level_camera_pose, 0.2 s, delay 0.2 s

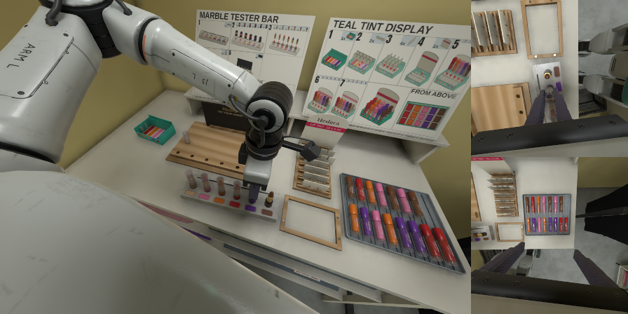R 438 204 86, 0 100 0, 88 0 -47, 128. L 52 399 221, 0 100 0, -26 0 -97, 21. Base. Head 28 49. Camera 1335, 0 76 65, 100 0 0
R610551271500600500588500453128 L513600305500600500474500403021 B500500500 E500500

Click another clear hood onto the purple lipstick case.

R609551271 L513600305500600500474500403010
